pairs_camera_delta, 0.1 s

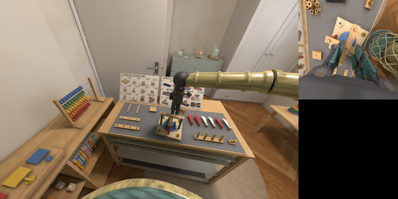R 177 71 688, 1 79 62, -20 61 -77, 32. Base. Camera 700, 0 -79 -61

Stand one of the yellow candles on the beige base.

position x=+32 y=-4 z=-23 rotation rx=+0.0 ry=-10.7 rz=-8.2 | base forward=+0 left=+0 turn_left=+0.0
